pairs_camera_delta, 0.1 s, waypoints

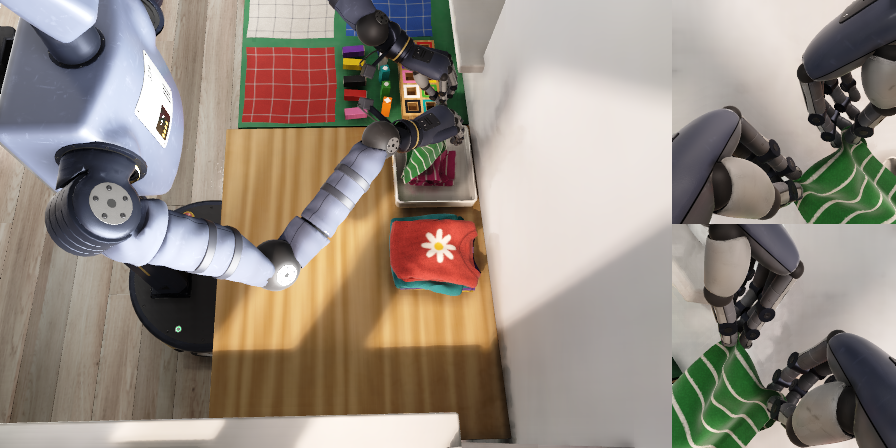R 238 -201 1176, 42 18 89, 75 -62 -23, 0, tips 19 46 121, 25 59 126, 4 56 125, -13 50 122, -27 52 109. L 238 -279 1196, 41 55 73, -82 -12 56, 0, tips 15 -38 126, 22 -51 126, 3 -48 126, -13 -46 122, -28 -49 109. Base. Camera 1985, 1 -37 -93

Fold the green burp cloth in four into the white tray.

R: position x=+18 y=+3 z=+5 rotation rx=+0.0 ry=+1.2 rz=-0.4 thumb thumb_x=+0 thumb_y=+22 thumb_z=-12 index index_x=-5 index_y=-20 index_z=-8 middle middle_x=+0 middle_y=-8 middle_z=-3 ring ring_x=+0 ring_y=+0 ring_z=+0 little little_x=+0 little_y=+0 little_z=+0 | L: position x=+18 y=+4 z=+6 rotation rx=+0.0 ry=-0.5 rz=+0.2 thumb thumb_x=+4 thumb_y=-35 thumb_z=-18 index index_x=-3 index_y=+20 index_z=-9 middle middle_x=+2 middle_y=+9 middle_z=-5 ring ring_x=+0 ring_y=+0 ring_z=+0 little little_x=+0 little_y=+0 little_z=+0 | base forward=+0 left=+0 turn_left=+0.0
